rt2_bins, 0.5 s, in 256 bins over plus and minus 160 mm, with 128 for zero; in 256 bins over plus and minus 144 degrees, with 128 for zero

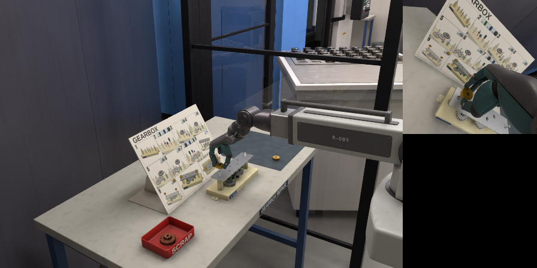R 684 -37 133, 0 0 -100, 100 -5 0, 24, tips 15 27 122, 25 66 123, 6 67 122, -8 28 64, -17 31 56. Base. Camera 22 999 778, 53 -75 -39, -82 -57 -3

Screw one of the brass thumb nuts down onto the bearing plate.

0 129 128 108 128 128 128 228 128 128 128 128 128 128 128 128 128 128 128 128 128 128 128 128 128 128
